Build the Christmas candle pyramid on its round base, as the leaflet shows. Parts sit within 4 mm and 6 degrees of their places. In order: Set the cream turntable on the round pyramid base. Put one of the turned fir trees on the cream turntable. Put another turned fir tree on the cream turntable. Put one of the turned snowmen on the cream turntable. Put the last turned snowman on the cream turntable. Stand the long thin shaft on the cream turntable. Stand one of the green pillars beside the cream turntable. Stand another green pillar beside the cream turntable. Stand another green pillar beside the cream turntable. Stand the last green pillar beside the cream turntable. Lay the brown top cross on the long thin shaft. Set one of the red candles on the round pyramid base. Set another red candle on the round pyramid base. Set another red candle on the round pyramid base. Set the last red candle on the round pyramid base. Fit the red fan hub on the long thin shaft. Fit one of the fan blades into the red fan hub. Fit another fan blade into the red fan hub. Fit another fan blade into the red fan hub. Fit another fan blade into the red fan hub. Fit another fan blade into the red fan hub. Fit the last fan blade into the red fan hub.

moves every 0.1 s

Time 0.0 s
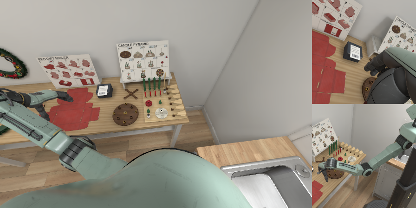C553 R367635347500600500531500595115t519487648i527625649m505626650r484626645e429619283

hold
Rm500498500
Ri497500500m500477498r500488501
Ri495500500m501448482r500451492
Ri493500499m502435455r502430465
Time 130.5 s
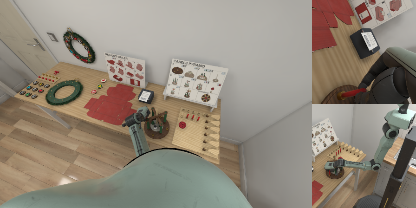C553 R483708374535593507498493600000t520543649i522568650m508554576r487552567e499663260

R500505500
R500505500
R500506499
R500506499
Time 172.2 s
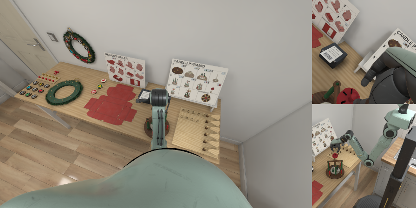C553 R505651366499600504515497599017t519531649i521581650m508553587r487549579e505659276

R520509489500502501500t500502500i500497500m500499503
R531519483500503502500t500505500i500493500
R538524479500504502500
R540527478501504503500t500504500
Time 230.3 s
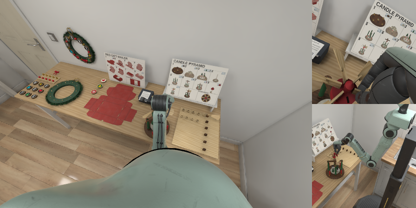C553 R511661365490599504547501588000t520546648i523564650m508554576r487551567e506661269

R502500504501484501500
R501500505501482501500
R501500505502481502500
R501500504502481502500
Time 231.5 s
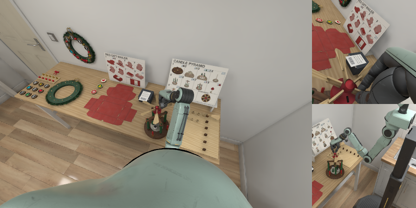C553 R511661371484599496464498593000t520546648i523564650m508554576r487551567e515657280

R497500505500484500500
R498500503500488500500
R499500501500493500500
hold
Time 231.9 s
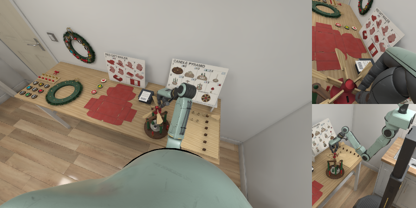C553 R510661372485599493447498585000t520546648i523564650m508554576r487551567e517655285

hold
hold
hold
R499500500t501505498i500495498
Rt500501500i500499500
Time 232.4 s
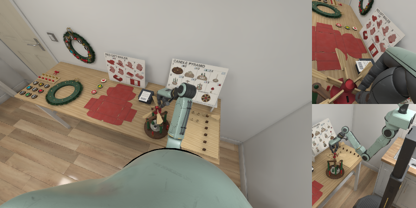C553 R510661372485599493447498585000t520546648i522564650m508554576r487551567e517655285

Rt500499500i500501500
hold
Rt500499500i500501500
Ri500501500
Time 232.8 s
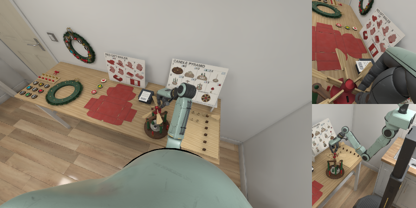C553 R510661372485599493447498585000t519544648i522565650m508554576r487551567e517655285

Rt501496500i500505500
Rt500494500i499508499m500499506r500498505
Rt500495500i499506500m500499505r500497508
R500499500t500498500i499504500m500499509r500497508
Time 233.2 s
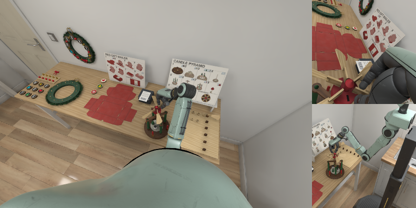C553 R510661372485599493447498585005t520538648i522572650m508553581r487549573e517655285

R500493500t500501500m500500505r500499507
R500485500m500501505
R500480500m500500503r500500503
R501480500m500500503
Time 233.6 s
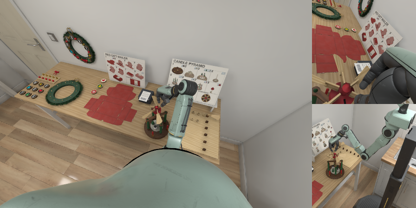C553 R510655372485599494447497585004t520540648i521573650m508553587r487548579e518654288

R510490499500502501500r500500501
R521502500500505501500t500499500m500500502
R533513500500509501500
R542519500501512501500
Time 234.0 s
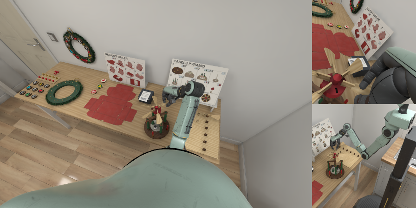C553 R521657372483598495456497590005t520539648i521573650m508553589r487548580e521654287

R546522501501512501500
R546523502501512501500
R545524503501513501500
R545524503502513501500
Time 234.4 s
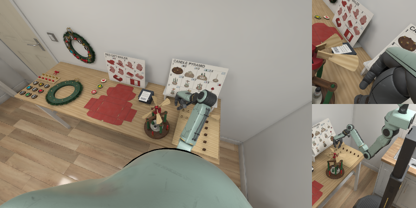C553 R541667373480598500474494596005t520539648i521573650m508553589r487548580e526655281

R545524503502512500500
R545524504502512500500
R545524505501513500500
R545525506501513500500
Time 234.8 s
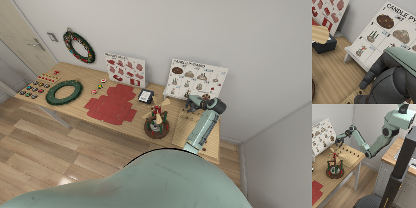C553 R560677375479598506492492599005t520539648i521573650m508553589r487548580e530655279

R545525507502513499500
R544524507502513499500
R544524508502513500500
R544525508502513500500
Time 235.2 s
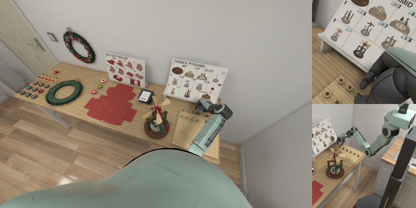C553 R580688378479597512512490599005t520539648i521573650m508553589r487548580e535653279

R544525509502513499500
R543525510502513499500
R543525510502513499500
R542525510502512499500
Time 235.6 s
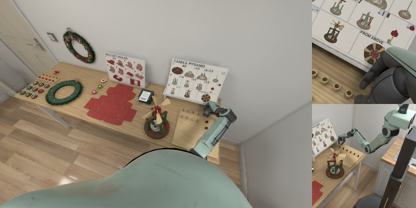C553 R599700383482597518530488595005t520539648i521573650m508553589r487548580e542650282

R541525511502512498500
R539524512502512498500
R531521510502510499500
R522517508502508499500
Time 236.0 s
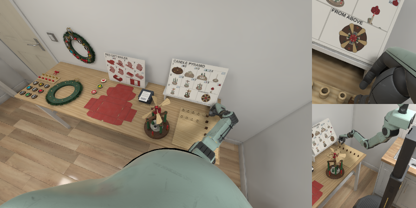C553 R615710387485596523544486589005t520539648i521573650m508553589r487548580e551642288

R512510505
hold
hold
hold
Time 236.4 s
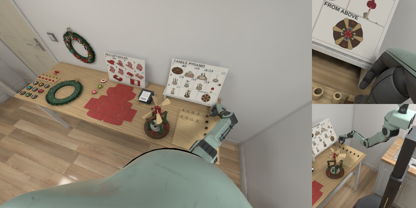C553 R617711388486596524546485587005t520539648i521573650m508553589r487548580e553640290

hold
R500500501
R500503501
R500510500500501500500
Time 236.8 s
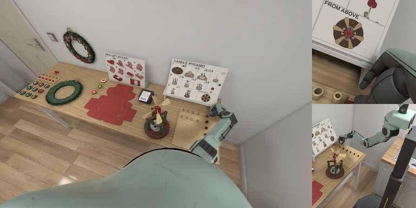C553 R617712388487596524546485587005t520539648i521573650m508553589r487548580e553640290

R500515500t500502500i500498500
R500516501t500504500i500496500
R501511501i500496500
R500505500t500504500i501495500
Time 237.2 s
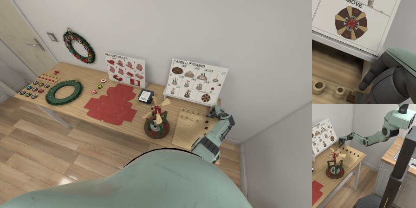C553 R617718388487596524547485587000t520542648i521569650m508553589r487548580e555637292

R500501500t500504500i501495500
Ri501495500
Rt499504500i500495500
Rt500501500i500499500
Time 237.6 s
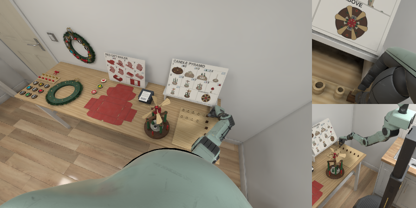C553 R617718388487596524547485587000t519545649i522565651m508553589r487548580e556637292

Rt501504498i501495498m500500499r500500499
Rt501508497i501492496m500500496r500500496
R500497500t501510497i501491496
R500492500m500500496r500500496
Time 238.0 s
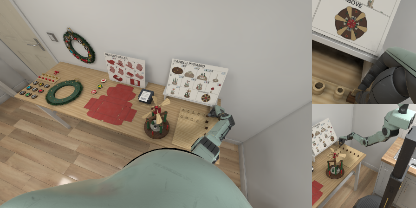C553 R617717388487596524547485587000t520546648i522564650m508553586r487548576e555638292

R500489499m500500496r500500497
R500488499m500500496r500500497
R500490499m500500496r500501497
R500494500m500500496r500501497
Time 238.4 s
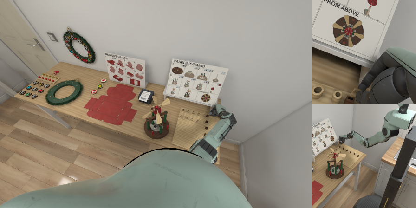C553 R617713388487596524547485587000t520546648i522564650m508553581r487549572e554640290

hold
Rm500500497r500501497
hold
R495497499m500501497r500501498
R486491497499500500500
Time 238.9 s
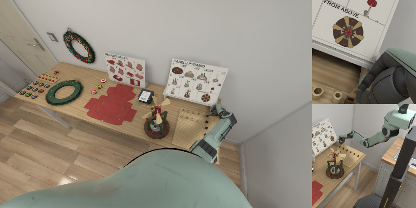C553 R616712388487596524547485587000t520546648i522564650m508553577r487550569e552641289

R477486495499501499500r500502499
R471482494499501499500
R468481493
R466479492499500501500
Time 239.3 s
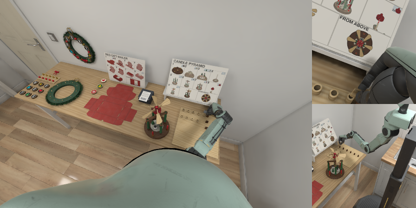C553 R605705385488597523548485587000t520546648i522564650m508554575r487552568e541650283

R462477492498500501500
R459475491
R457474491498500500500
R456474491497500501500
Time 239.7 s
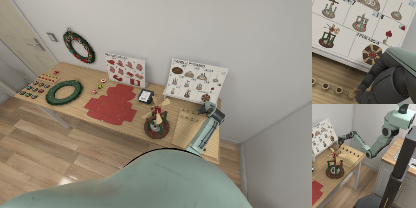C553 R587694381489597521549487587000t519546648i522564650m508554575r487552568e529656275

R456473491498501501500
R456474491498501501500
R456474490498500501500
R456474490498500501500
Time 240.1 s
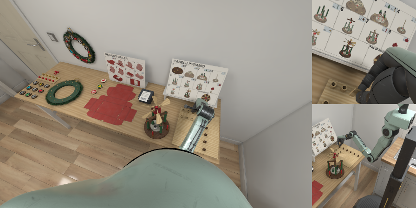C553 R568682377489598518550490586000t519546648i522564650m508554575r487552568e520660270

R456474491498500501500
R456474492497500501500
R455475491
R455475491498500501500
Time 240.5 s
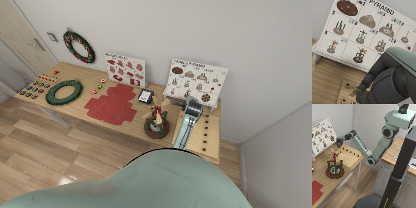C553 R549671372489598516551492586000t519546648i522564650m508554575r487552568e514661267

R455476491498500500500
R454476490497500500500
R453477490497500501500
R454479491
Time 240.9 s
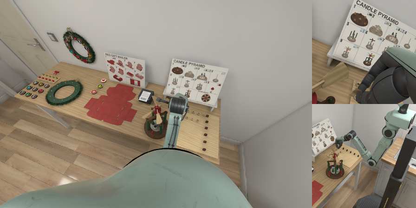C553 R529660368489598513552494585000t519546648i522564650m508554575r487552568e510661267

R455483491498500501500
R462490492497500501500
R472499495
R484504498t503509497
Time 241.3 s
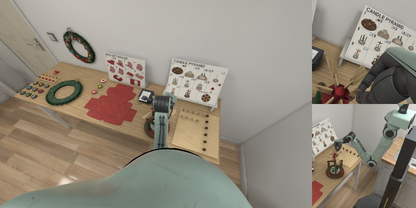C553 R513656364489599511553496585000t519546648i522564650m508554575r487552568e506661268

hold
hold
hold
R498500501498499496500
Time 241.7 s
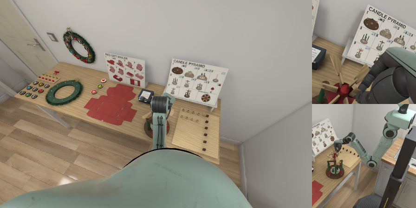C553 R511657364488599511552497585000t519546648i522564650m508554575r487552568e505661268

R496499501497499491500
R495499502497499489500
R496499502497499490500
R498499501498499494500
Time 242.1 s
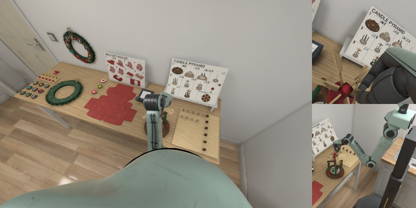C553 R511656364502600506550494586000t519546648i522564650m508554575r487552568e503661271

hold
hold
hold
R500501499500499500500
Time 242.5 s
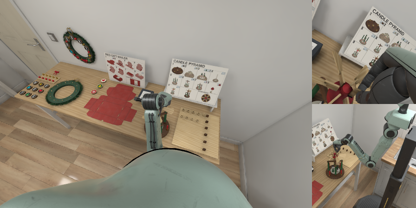C553 R510656364504600505550493586000t519546648i522564650m508554575r487552568e502661271

hold
R500501499501499500500
R501502500
R501502500
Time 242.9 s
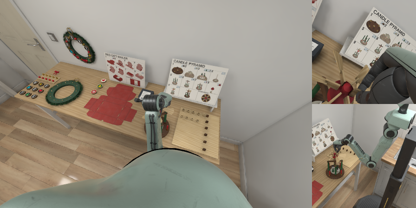C553 R511657364504600506548493587000t519546648i522564650m508554575r487552568e503661270

R500502500
R500503500
R500503500
hold
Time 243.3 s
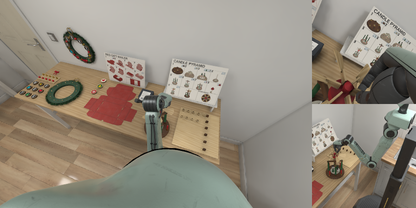C553 R511658364504600506548492587000t519546648i522564650m508554575r487552568e503661269

hold
hold
R500503500499499500500
R500505500
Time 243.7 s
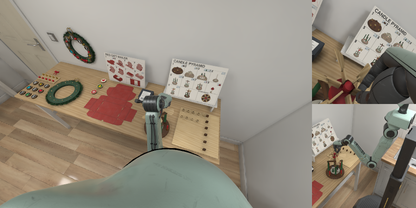C553 R511659364504600506548493588000t519546648i522564650m508554575r487552568e503661269

R500506501499499500500
R501505500500498501500
R502504499502498503500
R503502497503498504500
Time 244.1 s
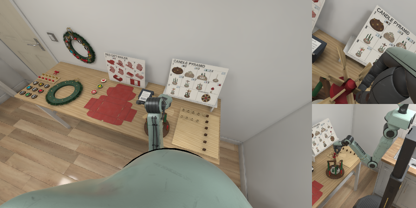C553 R511661364501600507546493589000t519546648i522564650m508554575r487552568e504662266

hold
hold
R500500501501500500500
hold
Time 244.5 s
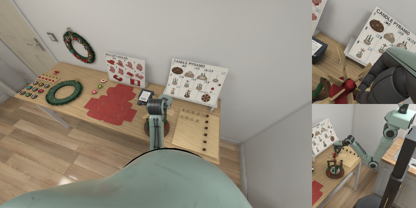C553 R511661364500600509545492589000t519546648i522564650m508554575r487552568e504662265

hold
R500500499t503509497i501493498
hold
hold
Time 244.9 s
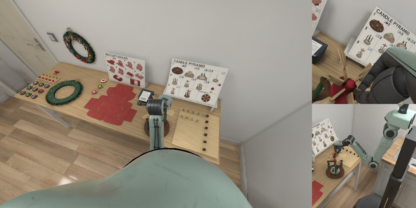C553 R511661364500600509545492589000t520547648i522565650m508554575r487552568e504662264

hold
R499500500500500498500
R498499499500500496500
hold
